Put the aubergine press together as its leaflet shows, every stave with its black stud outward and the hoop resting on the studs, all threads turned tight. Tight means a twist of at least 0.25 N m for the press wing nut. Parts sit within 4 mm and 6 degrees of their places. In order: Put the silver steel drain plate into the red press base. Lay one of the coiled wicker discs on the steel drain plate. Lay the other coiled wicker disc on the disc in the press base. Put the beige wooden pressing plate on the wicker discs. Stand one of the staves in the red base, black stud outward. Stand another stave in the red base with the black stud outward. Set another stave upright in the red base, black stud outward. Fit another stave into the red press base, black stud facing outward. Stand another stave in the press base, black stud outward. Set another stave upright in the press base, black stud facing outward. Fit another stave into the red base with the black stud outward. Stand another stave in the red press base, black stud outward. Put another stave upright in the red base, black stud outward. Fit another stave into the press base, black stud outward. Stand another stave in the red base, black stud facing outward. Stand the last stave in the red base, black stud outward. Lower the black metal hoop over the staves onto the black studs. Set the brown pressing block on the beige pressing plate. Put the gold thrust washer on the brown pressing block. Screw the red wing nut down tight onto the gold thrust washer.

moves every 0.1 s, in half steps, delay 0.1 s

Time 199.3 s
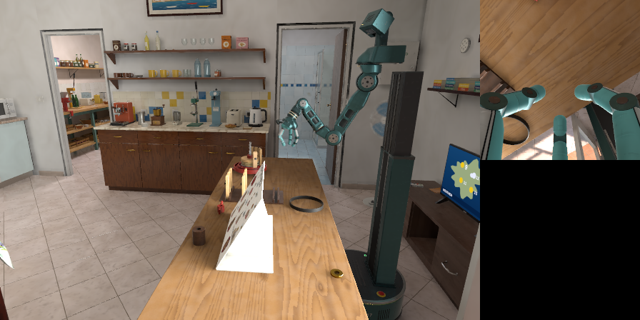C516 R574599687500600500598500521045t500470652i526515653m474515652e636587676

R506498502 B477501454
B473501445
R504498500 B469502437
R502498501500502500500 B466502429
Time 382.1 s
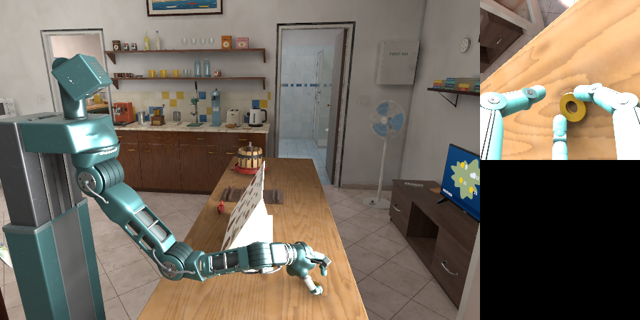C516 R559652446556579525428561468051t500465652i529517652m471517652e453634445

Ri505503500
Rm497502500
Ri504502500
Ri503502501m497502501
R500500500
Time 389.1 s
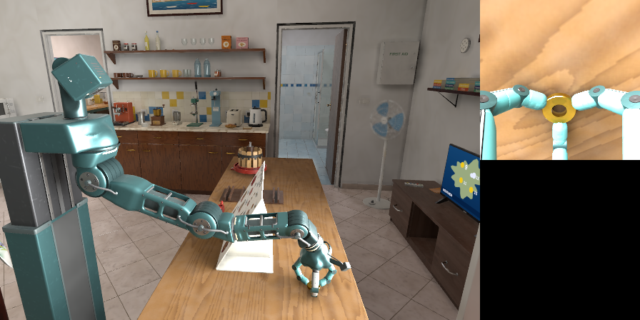C516 R557659445500600500405500468034t500474635i521512636m479512636e475602450

R502448501
R503422507500498500500
R504408517502496501500
R504392531505494503500
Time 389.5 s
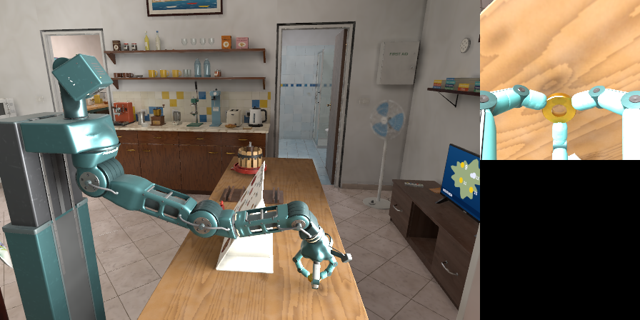C516 R557649446500600500406500467034t500474636i521512636m479512636e476600450

R505382548505492503500
R503384566504490505500
R500392583501490506500
R495404598500488504500
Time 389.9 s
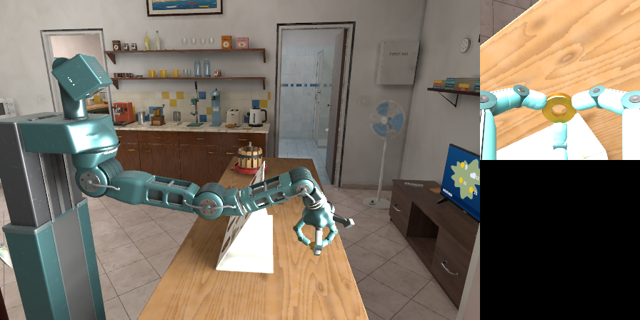C516 R558623458497600503408498461034t500474636i521512636m479512636e481581456

R490416610497488501500
R483428617497486501500
R479436619497486501500
R474442621497484501500
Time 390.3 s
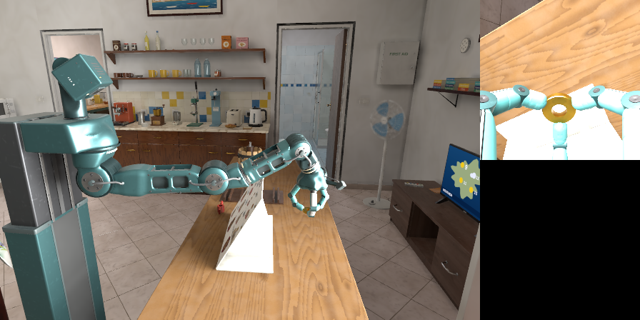C516 R555606481495600501412496452034t500474636i521512636m479512636e481571470

R470446623498482499500
R463450623498480499500
R457456624500478500500
R451460623500476500500
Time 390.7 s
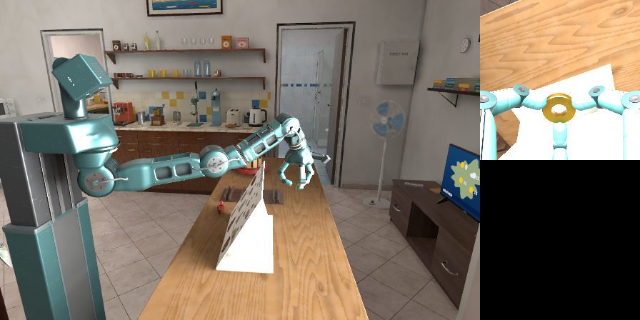C516 R548595507496600499419496441034t500474636i521512636m479512636e478563485

R446462620500474500500
R438466617500470500500
R432470616500468500500
R427472612502466501500i491496496m509496496
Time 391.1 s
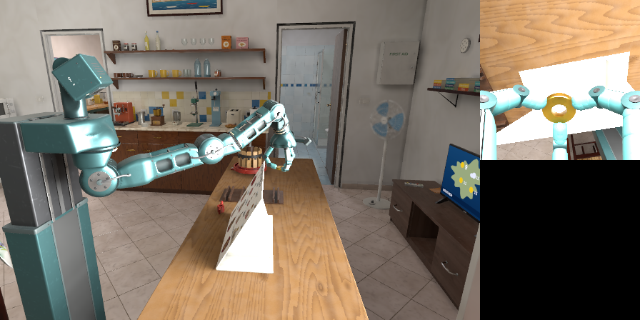C516 R536587533496600497433496426034t500474636i521512636m479512636e472558499

R422476609502464501500i491496496m509496496
R415480605503464499500i491496496m509496496
R408486601503462499500i491497495m509496495
R403490595502460501500i491497495m509496495
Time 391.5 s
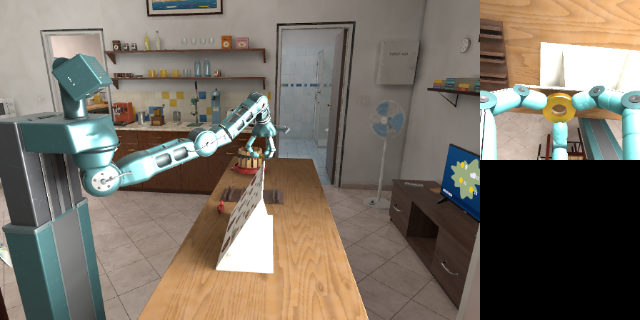C516 R519582556498600497455497411034t500474636i521512636m479512636e465558512

R399492590502460501500i491497495m509496495
R393496584502460501500i491497495m509496495
R389498579502458501500i491497495m509496495
R383502573502458501500i491497495m509496495
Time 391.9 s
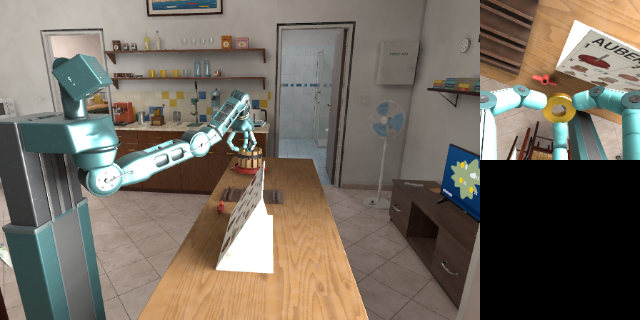C516 R500581573498600498480497402034t500474636i521512636m479512636e458561520

R379504568502458501500i491497496m509496495
R379506561502460501500i491497496m509496495
R377508557502460501500i491497496m509496495
R374512553502460501500i491497495m509496495
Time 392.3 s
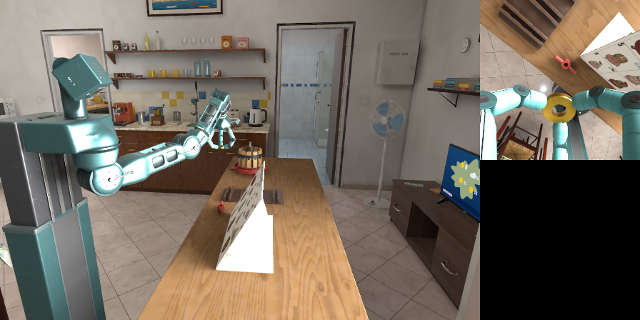C516 R472582590499600498514498401034t500474636i521512636m479512636e444568533

R375512549502460501500i491497495m509497495
R378512544502462501500i491497495m509497495
R387512537503464499500i491497495m509497495
R404510529503472499500i491497495m509497495
